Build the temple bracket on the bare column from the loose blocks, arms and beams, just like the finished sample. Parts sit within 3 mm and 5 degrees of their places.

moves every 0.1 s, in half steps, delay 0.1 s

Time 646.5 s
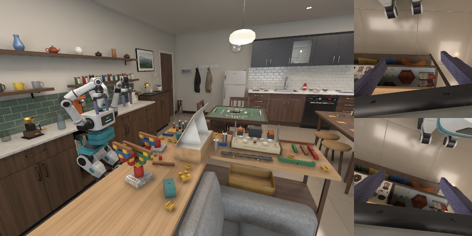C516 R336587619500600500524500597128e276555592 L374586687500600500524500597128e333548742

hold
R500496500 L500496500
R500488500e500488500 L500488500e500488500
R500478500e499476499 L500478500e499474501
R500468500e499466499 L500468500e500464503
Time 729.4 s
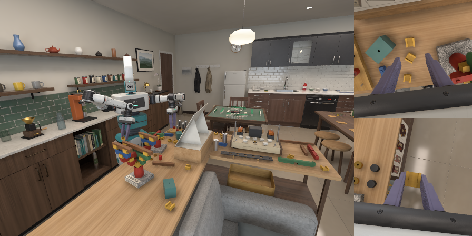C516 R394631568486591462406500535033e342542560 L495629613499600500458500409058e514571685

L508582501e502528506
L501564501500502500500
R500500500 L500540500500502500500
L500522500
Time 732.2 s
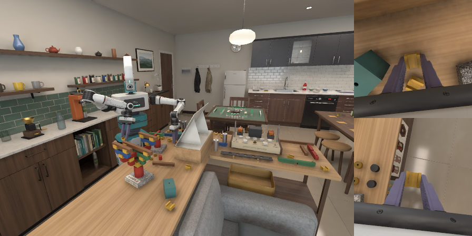C516 R394631568486591462406500535033e343542560 L497662613500600500455500410033e514583685

R521470503 L503470500
R544464507500498500500 L514454504
R569466511e558478518 L527442506
R590472514500496500500e578482522 L538444509
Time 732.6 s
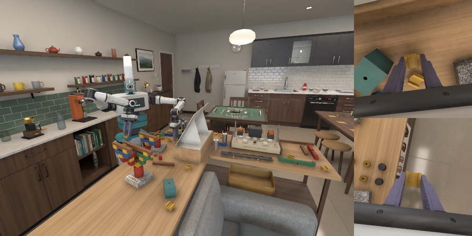C516 R403624570486591462406500535033e350538563 L499653614500600500455500410033e515579687

R601478515e586492525 L545454508
R607484515499496499500 L538468507
R607488515499494499500 L527480506
R607488515500494497500 L514488504
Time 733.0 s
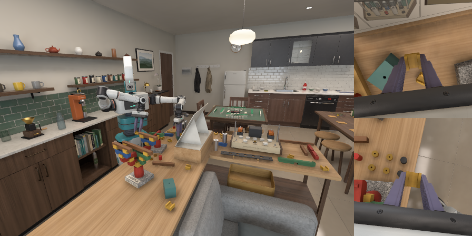C516 R424620573486591461405499532033e365537567 L507645615500600500456500410033e515577689

R604488515500496497500
R597488513499496499500
R587490511
R572492509499496496500
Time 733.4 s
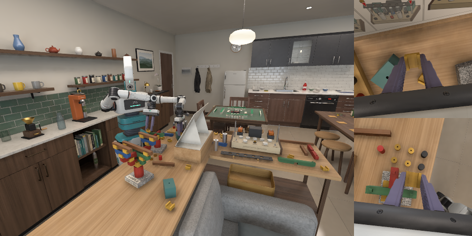C516 R448617577487591461405499530033e387541579 L508644615500600500456500410033e515576690

R553494506
R534496502
R518498500
R507500499
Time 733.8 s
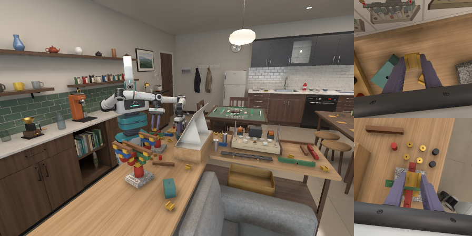C516 R457616578489591461404500528033e393543583 L508644615500600500455500410033e515576690

hold
hold
hold
R495504483
R491508468
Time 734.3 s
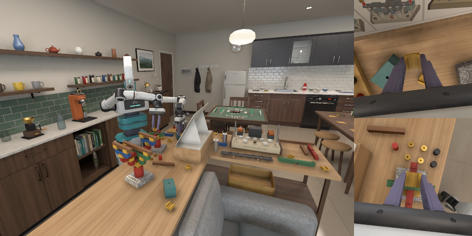C516 R456617576489591460404501528033e392544582 L508644616500600500456500410033e515576690

R488512465501500501500
R491512468
R496510480
R496508490
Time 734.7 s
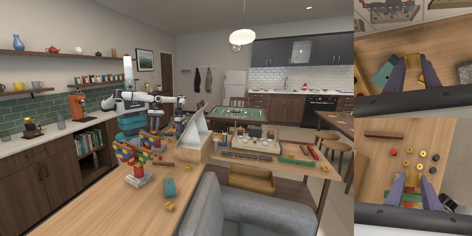C516 R455619570488591461404500528033e390545579 L508644615500600500456500410033e515576690

R499506496
R500506500
R500510500
R500512500
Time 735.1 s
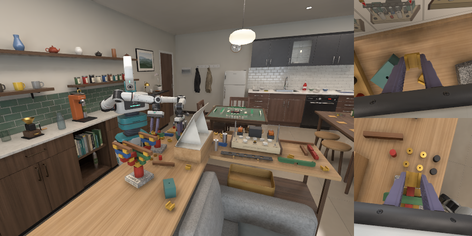C516 R454621569489591461404500528033e390545579 L508644615500600500456500410033e515576690

R500512500
R501510501
hold
R500500500
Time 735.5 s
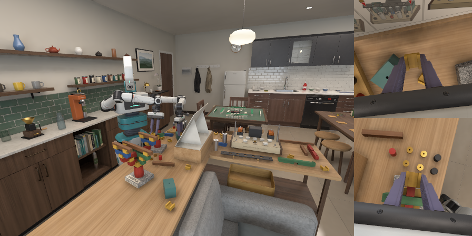C516 R454623569488591461404500528033e391547578 L508644615500600500456500410033e515576690

hold
hold
R500500500500500500513
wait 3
R500498500 L497498500500502500500
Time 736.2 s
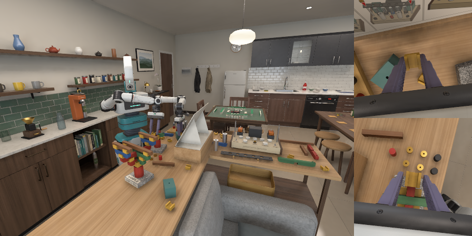C516 R454623569488591461404500528046e390547578 L508644615500600500456500410033e515576690

R500486500 L483492505500510500500
R499468499 L464482511500522500500
R493446493501492499500 L441470515500540500500
R483438481504478499500 L423460512500558500500e498478494
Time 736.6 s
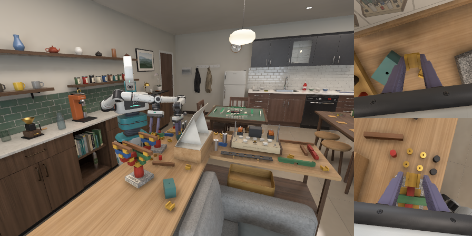C516 R454616568490592461403500526046e388543578 L500640617500600500440500420033e515575691

R458464452507458499500 L412454503500572500500
R433498431511438501500 L408450490501580501500
R411522448514428501500 L411450475501582501500
R400532484515424502500 L417450464501582501500
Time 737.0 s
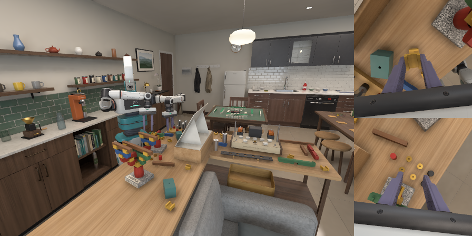C516 R440614557506594467401500483046e363542564 L481630615501600499405500468033e514570683

R405538528514424506500e369524461 L426452456501576501500
R416542556512428508500 L438456448500566500500
R439552552509442508500 L453466450500550500500
R462560536507458507500 L466474458500534500500
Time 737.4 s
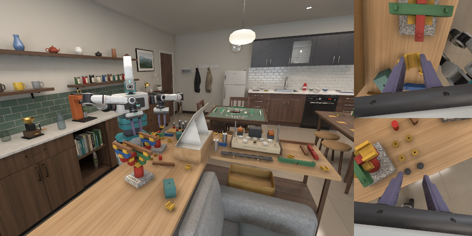C516 R422623566516597482424500435046e339549557 L467620605501600500402500518033e507565666

R482552519505472506500 L480486472499520501500
R494536508503482503500 L491494484499510501500
R497520503501492501500 L496496493
hold
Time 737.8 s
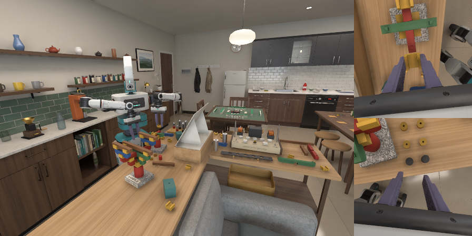C516 R419632568516598486435500424046e338554556 L464618600500600500404500528033e505564662

hold
hold
L498506491
L494510481
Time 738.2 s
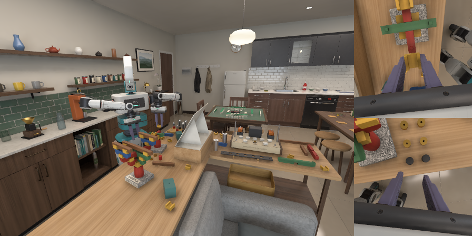C516 R419632568516598486435500424046e337554556 L463618600500600500404500528033e504564661

L494512478
L496512480
L497510487
L498508494
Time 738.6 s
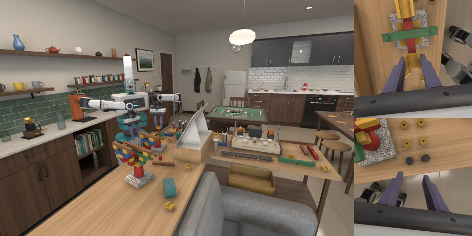C516 R419632568516598486435500424046e338554556 L462621596500600500404500528033e502565658

L500506497
L500506500
L500510500
L500512500
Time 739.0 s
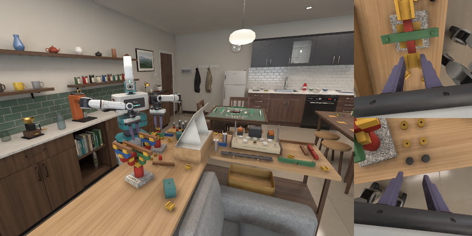C516 R419632568516598486435500424046e338554556 L462622595500600500404500528033e503566658

L500512500500502500500
L500510500
hold
hold
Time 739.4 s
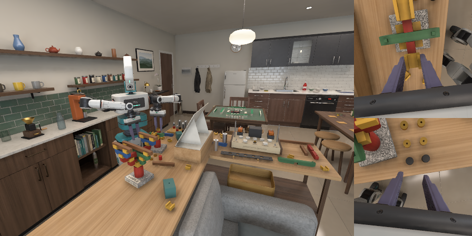C516 R419632568516598486435500424046e338554556 L462624595500600500404500528033e503567658

hold
L500500500500500500513
hold
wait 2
L500492500
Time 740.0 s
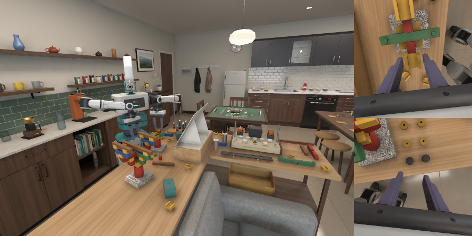C516 R419632568516598486435500424046e338554556 L462624595500600500404500528046e503567658

L500478500
R502502511500496500512 L504456502500498500512
R505504527500490500500 L511436509
R511508552500480500500 L534438529497496500500
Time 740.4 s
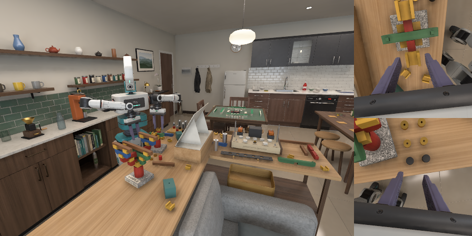C516 R419632569516598487436500423046e338554556 L462619595500600500404500528058e502565658

R517514576500468500500e537494502 L567462558496490501500
R523516595500454500500 L589488576496488501500
R529518605500444500500 L596502581496488501500e544508613
R536522610500438500500 L594510582496486501500
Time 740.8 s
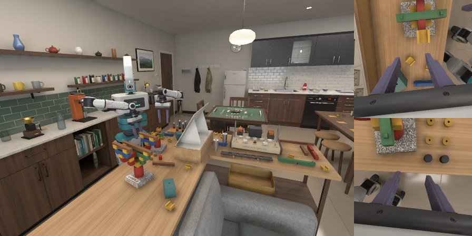C516 R424635588519598491462499408058e349553557 L478610609500600496402501521058e512563680

R545522608501432501500 L593512581496484501500
R555520604501430501500 L594514579496484501500
R564520596501430499500e592518528 L594516579496484501500
R571522589501432499500 L596514578496484501500
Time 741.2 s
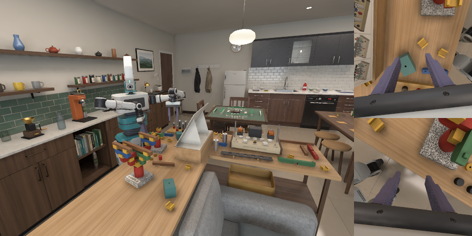C516 R435640612520598502513499401058e370557561 L499613627499600491400500509058e516568706

R579520583501434499500 L597512577496484498500
R582518572501438499500 L602512570496482498500
R581518562501446499500 L607512563494482500500
R572516548501458499500 L612514551494484500500
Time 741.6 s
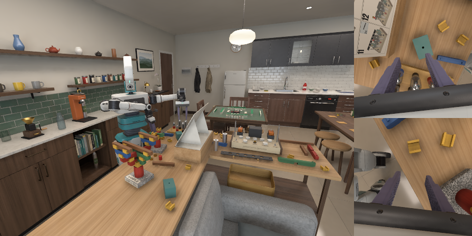C516 R452644629516598512559500419058e390564572 L522616643500599487400500496058e512572725

R559512536501470499500 L618514537495484497500
R541508525500480497500 L619520520495484497500
R526504514500488497500 L619530504495486497500e507498475
R514502506 L599552495496488498500
